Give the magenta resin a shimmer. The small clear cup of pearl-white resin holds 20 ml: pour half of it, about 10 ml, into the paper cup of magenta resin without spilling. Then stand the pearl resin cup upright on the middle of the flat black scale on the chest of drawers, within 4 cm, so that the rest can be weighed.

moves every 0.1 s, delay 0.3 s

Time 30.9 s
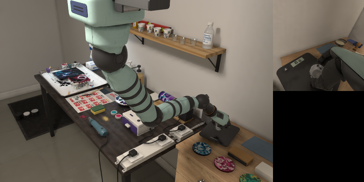C527 R620693523513591540595500470033t514521624i523570625m505569625r488543556l472540551e519641464

R501507500
R500505499
hold
hold
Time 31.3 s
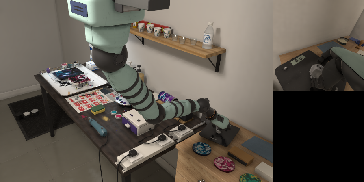C527 R622700525513591540595500469033t514521624i523570625m505569625r488543556l472540551e522639466

hold
Rt501506499i500496499m500497499
Rt499500500i500499500m500499500
Rt500499500i500501500m500501500
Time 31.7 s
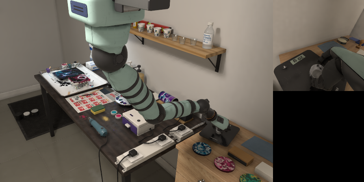C527 R622701524513590540595500469033t514521624i523570625m505569625r488543556l472540551e522639466

Ri500501500
Rt501500500i500501500m500501500
Rt500499500i500501500m500501500
Rt500495500i501506500m500506500
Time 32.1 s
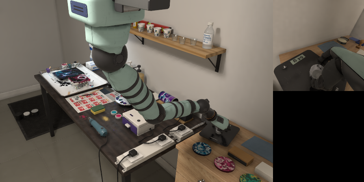C527 R622701524513590540595500469036t514519624i523571625m505570625r488543556l472540551e522639466

Rt500492500i501509500m500510500r500498504l500499504
Rt500490500i501511500m500512500r500499505l501497505
Rt500490500i501511500m500511500r500499505l501498506
Rt500489500i501511500m500511500r500499506l500499504
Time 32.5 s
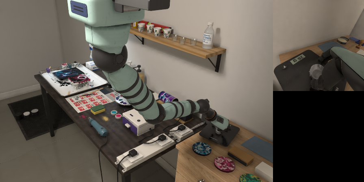C527 R622701524513591540595500469043t515516624i523575625m505574625r488543556l472540551e522639466

Rt500489500i501511500m500511500l500500503
Rt500489500i501511500m500511500r500499504l500500502
Rt501489499m500511500
Rt501490498i501510499m500511500l500500501
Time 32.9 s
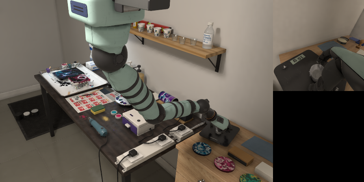C527 R622701524513590540595500469070t515504624i524589625m505589625r489541563l473538558e522639466

Ri501508499m500508500
Rt500496499m500505500
hold
hold
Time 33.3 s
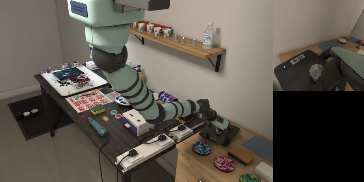C527 R622701524513590540595500469094t515492624i525600625m505602625r489540566l473538559e522639466

hold
hold
hold
hold
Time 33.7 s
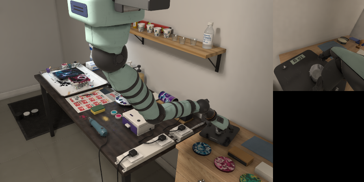C527 R622701524513590540595500469096t515488623i526605624m505606625r489540566l473538559e522639466

hold
hold
hold
R500499500
